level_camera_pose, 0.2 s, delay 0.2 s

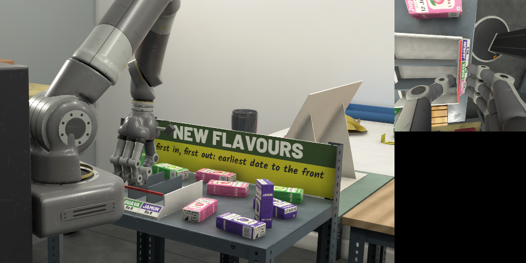R -148 469 1697, -6 99 -10, -54 -12 -83, 25, tips 0 -25 175, 30 23 178, 0 23 178, -30 23 178. Base. Camera 560, 1 20 98, 100 -3 0
R463617674494599490446488417025t500500500i500500500m500500500r500500500 B500500500

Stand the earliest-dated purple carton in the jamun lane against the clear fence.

R484610670505600504448506415031t500497500i500503500m500502500r500502500
